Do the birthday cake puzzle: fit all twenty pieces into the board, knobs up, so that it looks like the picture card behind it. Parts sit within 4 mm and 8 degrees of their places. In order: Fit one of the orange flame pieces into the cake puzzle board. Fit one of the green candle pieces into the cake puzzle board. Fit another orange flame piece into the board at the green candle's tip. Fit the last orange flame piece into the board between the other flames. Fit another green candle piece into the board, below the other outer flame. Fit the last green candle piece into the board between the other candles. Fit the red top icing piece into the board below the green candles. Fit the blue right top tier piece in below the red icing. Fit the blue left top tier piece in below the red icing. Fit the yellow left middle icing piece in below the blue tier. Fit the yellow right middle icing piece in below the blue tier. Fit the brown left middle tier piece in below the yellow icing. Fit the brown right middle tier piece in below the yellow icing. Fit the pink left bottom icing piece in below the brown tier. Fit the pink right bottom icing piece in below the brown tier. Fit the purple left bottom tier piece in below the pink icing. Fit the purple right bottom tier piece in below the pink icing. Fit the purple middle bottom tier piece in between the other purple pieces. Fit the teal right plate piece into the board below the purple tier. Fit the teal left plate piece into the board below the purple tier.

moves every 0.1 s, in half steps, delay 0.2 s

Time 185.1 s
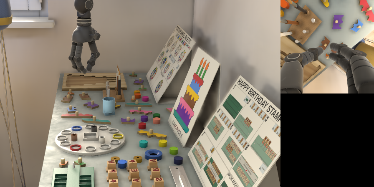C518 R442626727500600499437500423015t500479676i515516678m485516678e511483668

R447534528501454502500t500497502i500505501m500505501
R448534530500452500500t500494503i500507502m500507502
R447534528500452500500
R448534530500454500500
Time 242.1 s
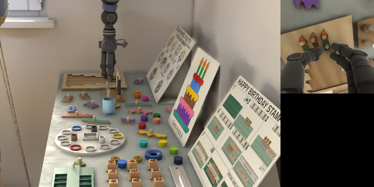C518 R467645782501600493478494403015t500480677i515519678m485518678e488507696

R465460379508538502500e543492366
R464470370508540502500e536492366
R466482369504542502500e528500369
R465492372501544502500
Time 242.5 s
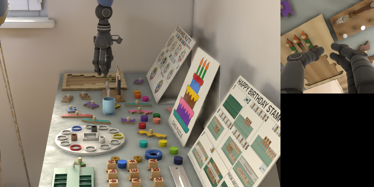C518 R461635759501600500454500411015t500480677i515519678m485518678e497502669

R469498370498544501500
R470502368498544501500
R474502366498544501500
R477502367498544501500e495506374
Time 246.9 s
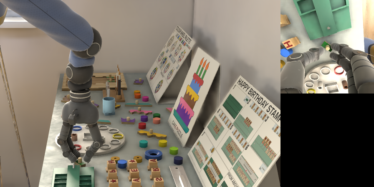C518 R460651574500600500403500525015t500480677i515519678m485518678e405499506

Rt500506500i500495500m500494500
Rt500501500i500499500m500494500
Rt500502499i500499499m500499499
Rt500503498i500497499m500500499
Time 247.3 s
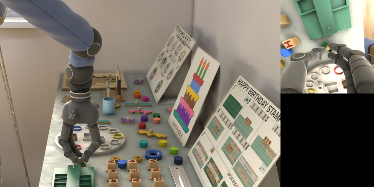C518 R460651574500600500403500525003t500487678i515515679m485511679e405499506

R498486501t500505498i500496499
R498472504t500503499m500499500
R497454509i500497499
R493440522500496500500
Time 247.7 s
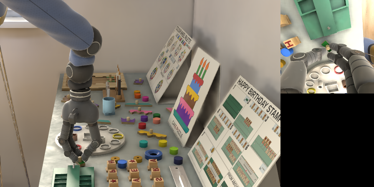C518 R460649574500600500403500525002t500488677i515515679m485511678e403498506

R485444560500490500500
R479456598498484501500
R476470624498480501500
R475476629498480501500
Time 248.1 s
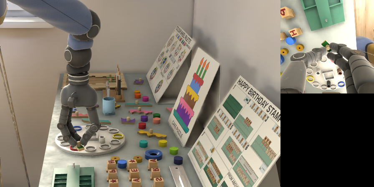C518 R457638585501600500402501519002t500488677i515515679m485510678e406498506

R477480628500480500500
R477482625501478502500e616510560
R479488624501478502500
R482494625500480500500
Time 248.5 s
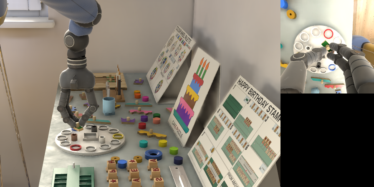C518 R452635611500600500400500504002t500488677i515515679m485510678e429501517

R482498622500480500500
R489496620501480502500e616520603
R489496618501482502500e611514609
R491494616500482500500e603516616
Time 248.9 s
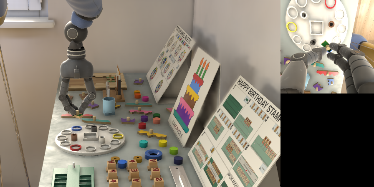C518 R450634637500600500401500489002t500488677i515515679m485510678e457505538

R492496618500480500500e595520622
R493496620501480502500e585516628
R496496620501480502500e575514628
R499494625502480499500e568512635
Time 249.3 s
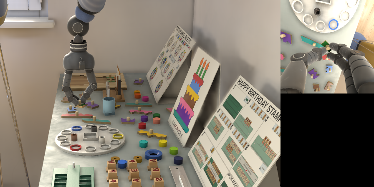C518 R448634661500600500403500476002t500488677i515515679m485510678e479509566

R501496629502478499500e558514639
R502496630500478500500e551510639
R505496631500478500500e542506635
R505496631502478499500
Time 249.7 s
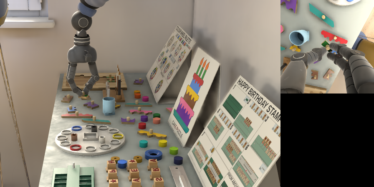C518 R449633687500600500408500461002t500488677i515515679m485510678e493511597

R508496629502478499500
R511496629502480499500
R514496630502482499500e510500620
R516496629502486499500
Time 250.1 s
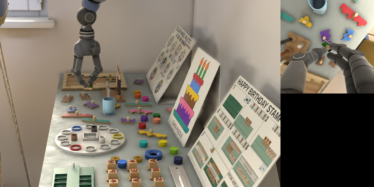C518 R451633714500600500415500447002t500488677i515515679m485510678e499512625

R518496629502490499500e502480619
R520496628e497460626
R523498626e492468618
R523504626
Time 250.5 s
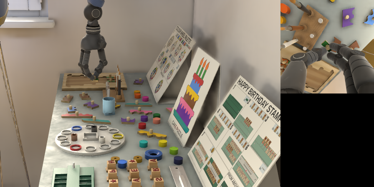C518 R455633741500600500419500441002t500488677i515515679m485510678e499508652

R527510624
R530516624
R530522622
R530524624
